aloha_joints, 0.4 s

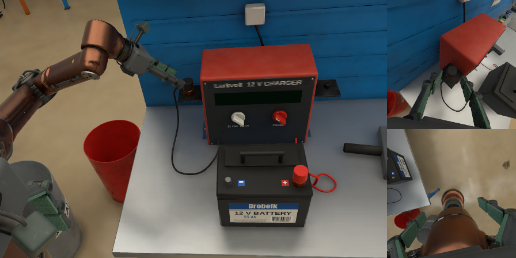R joints 148 59 -103 89 -38 100 -124, 388 -76 1387, 0 0 -100, 0 -100 0, 138. L joints -18 71 45 133 59 -94 48, 428 638 1139, 57 33 -75, 50 -87 0, 56. Torso joints 410. Camera 621 -217 1785, -13 69 -71, 99 7 -11
[-0.309, 1.237, 0.786, 2.319, 1.033, -1.634, 0.840, 0.41, 2.578, 1.030, -1.802, 1.554, -0.665, 1.746, -2.172, 1.00, 0.410]

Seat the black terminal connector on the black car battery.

[-0.289, 1.235, 0.652, 2.240, 0.950, -1.526, 0.825, 0.41, 2.578, 1.030, -1.802, 1.554, -0.665, 1.746, -2.172, 1.00, 0.410]
